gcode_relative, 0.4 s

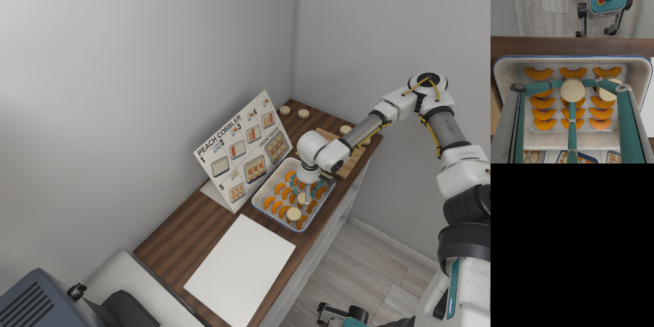R 451 -287 39, 0 0 -100, 62 78 0, 47, tips 0 -29 199, 26 15 199, -27 16 199. Base. Camera 301 315 989, 36 -53 -77, -87 -48 -7

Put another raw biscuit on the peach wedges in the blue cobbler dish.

G91 G1 X0.0 Y0.0 Z0.0 A0.0 B0.0 C0.0 S51.8
M100 (thumb) 0.0 -9.1 1.6
M100 (index) 12.2 7.6 3.5
M100 (middle) -12.7 7.4 3.3
